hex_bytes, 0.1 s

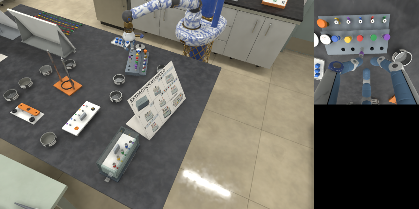R -165 952 1284, -1 100 0, -58 -1 -82, 21, tips 0 -19 147, 16 9 147, -16 9 147. Base. Camera 1924, 3 78 63, 100 -4 0

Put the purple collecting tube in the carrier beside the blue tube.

800800800800800800D9D8008008008008008008008008008437B0803
